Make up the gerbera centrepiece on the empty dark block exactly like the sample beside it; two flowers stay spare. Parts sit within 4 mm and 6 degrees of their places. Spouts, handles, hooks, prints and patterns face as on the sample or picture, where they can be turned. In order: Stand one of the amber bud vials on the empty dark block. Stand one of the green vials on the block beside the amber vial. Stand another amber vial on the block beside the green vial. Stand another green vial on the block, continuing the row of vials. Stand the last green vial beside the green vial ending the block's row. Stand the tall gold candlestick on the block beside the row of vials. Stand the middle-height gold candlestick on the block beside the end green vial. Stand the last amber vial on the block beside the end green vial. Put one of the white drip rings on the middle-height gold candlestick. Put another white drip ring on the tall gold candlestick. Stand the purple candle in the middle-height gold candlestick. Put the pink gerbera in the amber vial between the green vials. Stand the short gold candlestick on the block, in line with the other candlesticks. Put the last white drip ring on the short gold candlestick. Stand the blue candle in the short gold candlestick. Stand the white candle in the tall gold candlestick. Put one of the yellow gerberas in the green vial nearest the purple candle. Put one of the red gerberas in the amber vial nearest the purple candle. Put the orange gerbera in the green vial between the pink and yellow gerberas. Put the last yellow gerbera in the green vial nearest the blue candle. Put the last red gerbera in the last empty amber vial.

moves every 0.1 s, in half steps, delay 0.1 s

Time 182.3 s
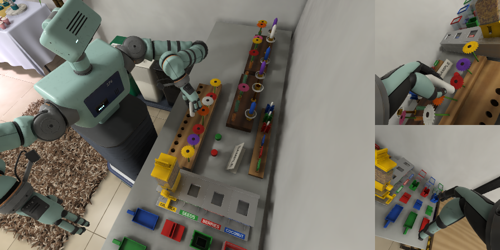C557 R421628273501600506583502444081t513490603i518589604m503590605e329597296 L502663385500600500422500562013t512473604i518446605m503449604e504654461

L587460551e486506545
L587466553500496500500e486512537
L589472553500494500500e490516524
L589476553500494498500e491516518
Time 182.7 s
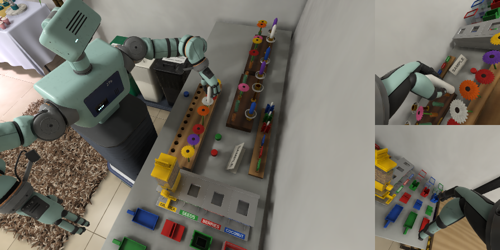C557 R421628273501600506583502444081t513490603i518589604m503590605e329597296 L522656396499600499419500559013t512473604i518446605m503449604e501655470

L589480553502494498500e494514509
L591482554e496514501
L591486554502496498500e499514492
L591488552500494498500t503489496e501512486
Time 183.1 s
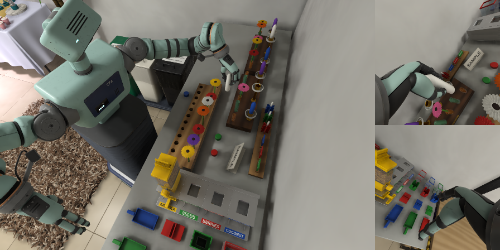C557 R421628273501600506583502444081t513490603i518589604m503590605e329597296 L540653406499600499418500557013t512473604i518446605m503449604e500657471

L591492552502494498500e504510479
L591500552502494498500e507506474
L591508552502494498500e507504472
L589518551502494498500e509502470
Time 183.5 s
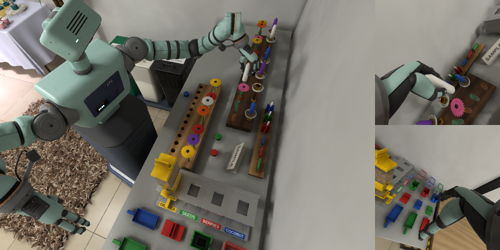C557 R421628273501600506583502444081t513490603i518589604m503590605e329597296 L563653420499600499416500554013t513473604i518446605m503449604e501658467

L584534548
L575550541502496498500
L554560531
L532566519
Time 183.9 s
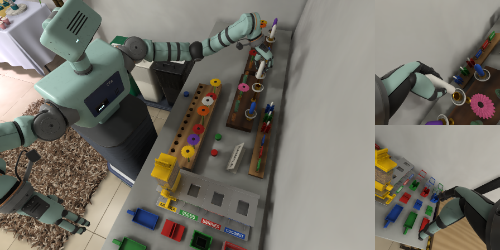C557 R422628273501600506583502444081t513490603i518589604m503590605e329597297 L576663427499600499415500552013t513473604i518446605m503449604e502659463

L514556508502498498500
L502540502
L498518500
L498504500
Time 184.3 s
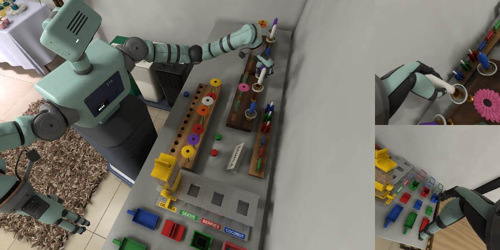C557 R421628273501600506583502444081t513490603i518589604m503590605e329597297 L579672429500600499414500551013t513473604i518446605m503449604e500664464

hold
hold
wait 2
L496496499
hold
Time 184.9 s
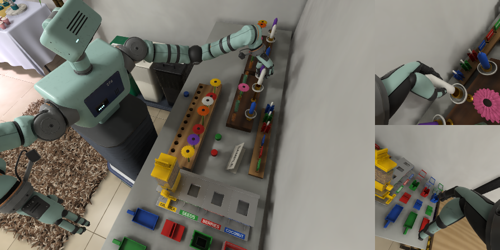C557 R421628273501600506583502444081t513490603i518589604m503590605e329597297 L579672428500600500414500551013t513473604i518446605m503449604e500664464

hold
hold
L494502503500500498500
L493508505497500494500
L493510507497500492500
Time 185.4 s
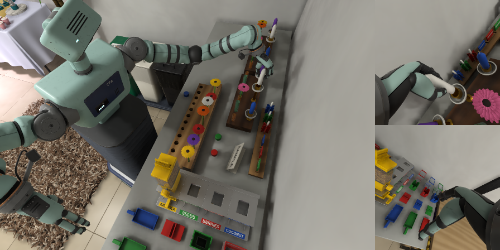C557 R421628273501600506583502444081t513490603i518589604m503590605e329597297 L578674429502600499414502551013t513473604i518446605m503449604e499666465

L495512507497500494500
L496518503
L496520501
L498520500
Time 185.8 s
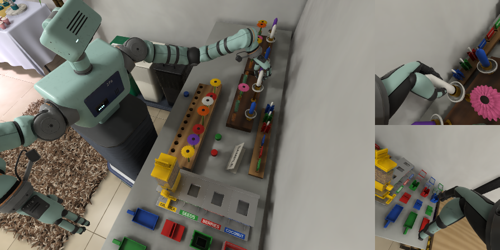C557 R421628273501600506583502444081t513490603i518589604m503590605e329597296 L578677429504600497414505551013t513473604i518446605m503449604e497670467

L498520500
L498522500t502489497i499511497
L498522502
L500516502
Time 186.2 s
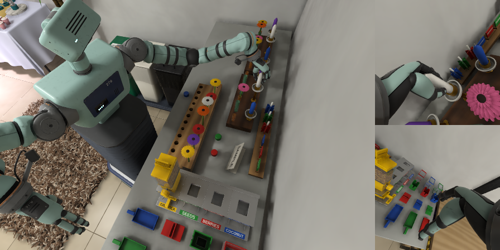C557 R421628273501600506583502444081t513490603i518589604m503590605e329597296 L577681429505600497414505551013t513473603i518446605m503449604e496671467

hold
hold
hold
L498504500502500502500t502492498i499509497
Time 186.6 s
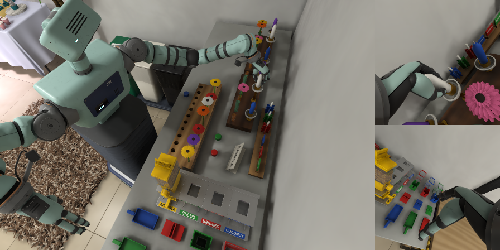C557 R421628273501600506583502444081t513490603i518589604m503590605e329597296 L578682429504600497414505551013t513473604i518446605m503449604e496672467

L500506500503500506500t501497499i500503499
L502508498503500508500t500501500i500499500m500499500
L501510496503500506500t500501500i500499500m500498500
L501512496503500504500t500502500i500498500m500497500
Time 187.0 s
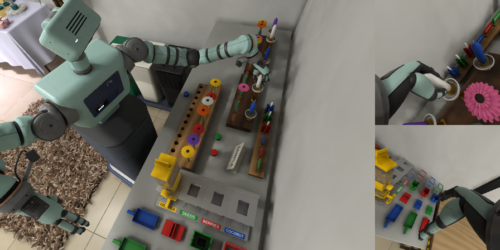C557 R421628273501600506583502444081t513490603i518589604m503590605e329597296 L578684429500600499414501551016t513475604i518444605m503448604e497671466

L502512498t500502500i500498500m500497500
L498512498t500506500i500494500m500494501
L496514499t500510500i500492500m500490501
L498514500
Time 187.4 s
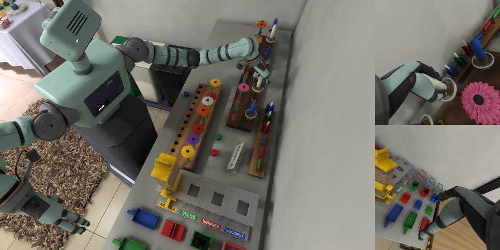C557 R421628273501600506583502444081t513490603i518589604m503590605e329597297 L578687428500600500414500551028t512481604i518439605m503442604e497672465

L500516502t500505501m500494501
L500522502
L498526502
L498526502
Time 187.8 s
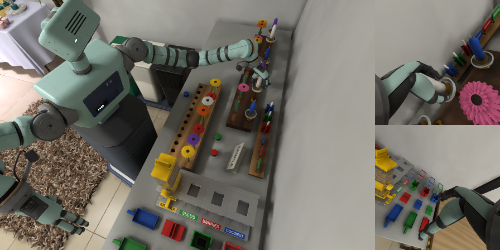C557 R421628273502600506583502444081t513490603i518589604m503590605e329597296 L578688428500600500414501551037t512486605i518435605m503436605e496672465

L501530504
hold
hold
L503520504
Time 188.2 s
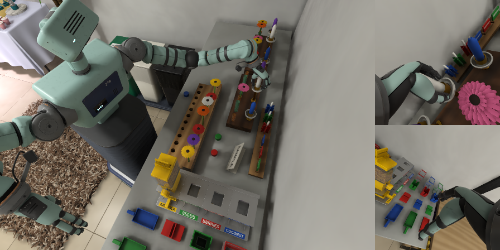C557 R420628272502600506583502444081t513490603i518589604m503590605e330597296 L578688428501600500414501551037t512486605i518435605m503436605e496672465

L503510506
L501500506
L499490504
L498484502
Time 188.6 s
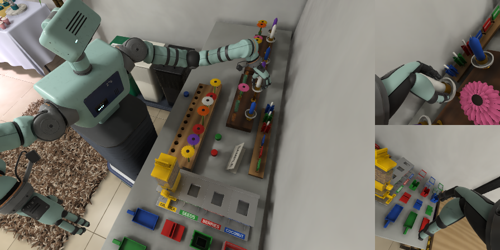C557 R422628273501600506583502444081t513490603i518589604m503590605e329597296 L578687428500600500414500551037t512486605i518435605m503436605e497672465

L496482503
L496480501
L496480501
L498482500
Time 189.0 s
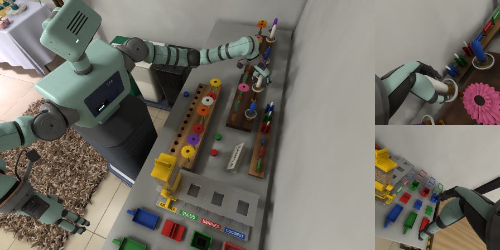C557 R421628273501600506583502444081t513490603i518589604m503590605e329597297 L578684428500600500414500551037t512486605i518435605m503436605e497670465

L498486500
L498492500
hold
L498496502
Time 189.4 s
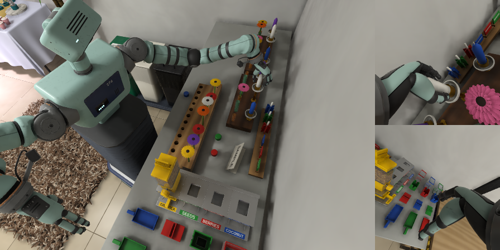C557 R421628273501600506583502444081t513490603i518589604m503590605e329597297 L578682428500600500414500551037t512486605i518435605m503436605e498669465

hold
Lt500501500m500499500
hold
L498494500
L498482500e504496489
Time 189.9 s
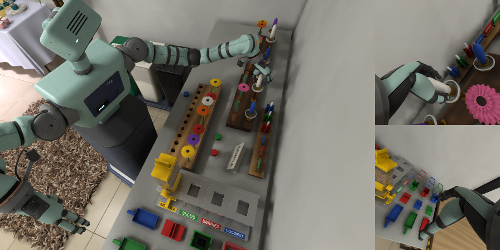C557 R421628273501600506583502444081t513490603i518589604m503590605e329597297 L578682428500600500414500551038t512486605i518435605m503435605e498669465

L498468500
L498450500
L496434501
L496416501
